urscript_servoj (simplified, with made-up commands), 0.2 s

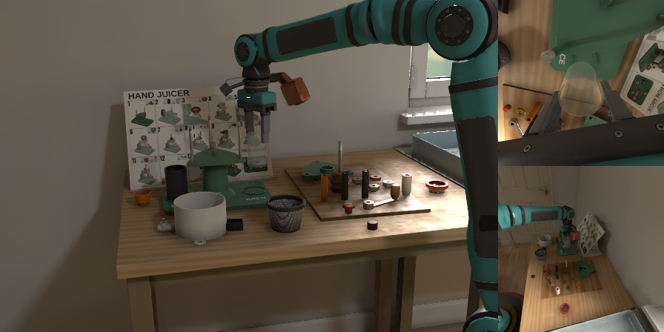R joints -28 8 93 0 78 98, 660 323 169, 0 -1 -100, 94 35 0, 56. Camera -672 712 505, 92 -25 -29, -27 -96 -3
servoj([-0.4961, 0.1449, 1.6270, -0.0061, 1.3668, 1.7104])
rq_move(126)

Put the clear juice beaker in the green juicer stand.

servoj([-0.5047, 0.1744, 1.6418, 0.0016, 1.3268, 1.7220])
rq_move(142)
